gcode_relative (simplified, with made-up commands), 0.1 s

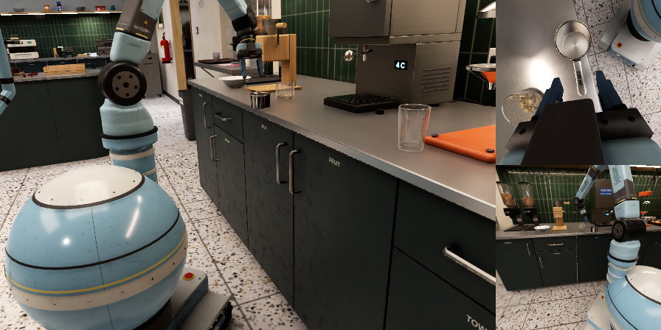R 609 -270 977, -32 -26 -91, -63 77 0, 58. Camera -812 -873 1133, 86 39 -33, 40 -92 -4

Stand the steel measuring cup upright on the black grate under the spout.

G91 G1 X-6.0 Y-4.9 Z-16.8
